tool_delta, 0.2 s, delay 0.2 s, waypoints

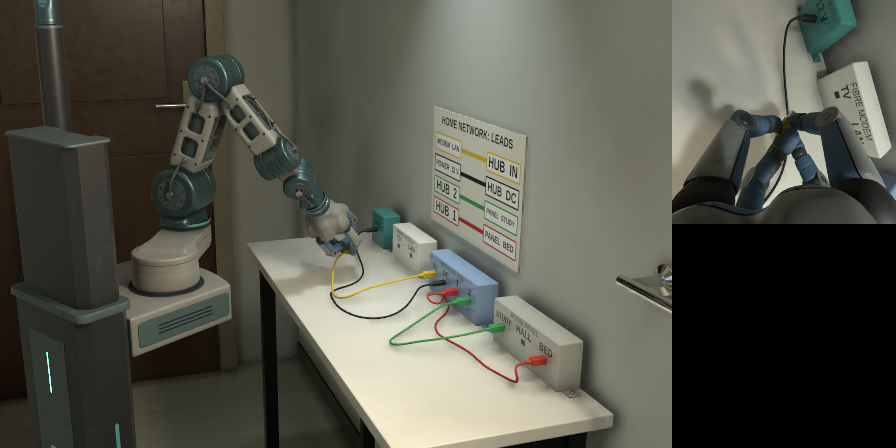R 24 604 1895, 41 77 50, 77 0 -63, 12, tips 0 -17 158, 22 0 158, 0 14 159, 12 0 137. Base. Camera 666, 0 28 96, 100 0 0

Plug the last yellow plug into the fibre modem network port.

R507528507477503526488t500505498i501500500m500489494r500500500 B500500500
